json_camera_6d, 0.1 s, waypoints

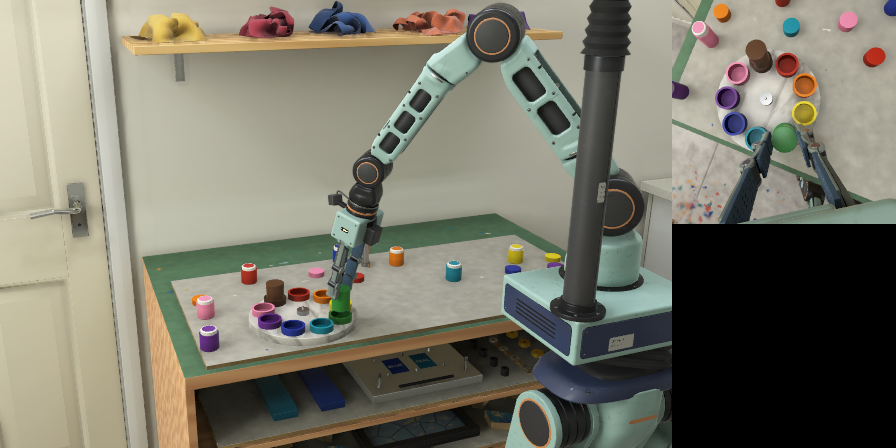R 11 130 1623, -22 86 46, 57 -27 78, 39. Base. Camera 1607, 0 -95 -32
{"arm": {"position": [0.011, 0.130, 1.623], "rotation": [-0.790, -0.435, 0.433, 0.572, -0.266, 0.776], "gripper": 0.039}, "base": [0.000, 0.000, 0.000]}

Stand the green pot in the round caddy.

{"arm": {"position": [0.009, 0.139, 1.624], "rotation": [-0.787, -0.436, 0.436, 0.576, -0.268, 0.772], "gripper": 0.026}, "base": [0.001, 0.000, 0.000]}
